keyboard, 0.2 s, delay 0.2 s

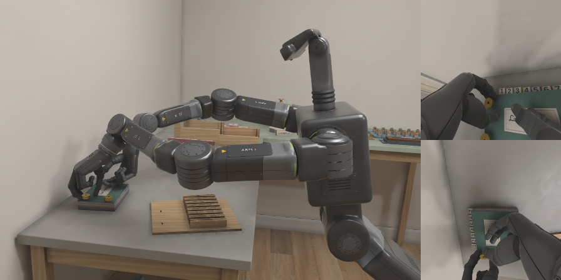R -323 410 1139, -66 32 -68, 23 95 23, 13, tips 15 33 124, 23 61 125, 6 61 125, -10 40 66, -21 39 60. L -350 432 1066, 0 100 0, 91 0 41, 28, tips 14 -27 125, 24 -67 125, 6 -72 126, -10 -40 66, -22 -39 59. Base. Camera 477, 1 23 97, 100 -4 0

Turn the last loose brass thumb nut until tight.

R> z7 L> d3 f1 s14 x3 index 0 -2 0
